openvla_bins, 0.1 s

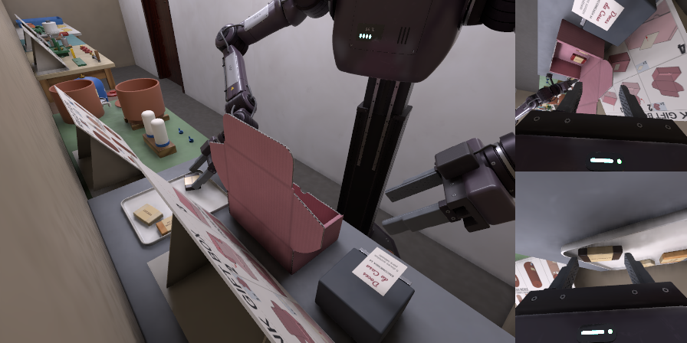R -186 14 808, -70 67 24, 28 56 -78, 75. L 195 53 385, -62 43 66, -40 55 -73, 60. Base. Camera 510, -2 -81 -59

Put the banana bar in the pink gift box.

128 129 129 128 128 128 139 128 128 128 128 128 128 139 128 128 128
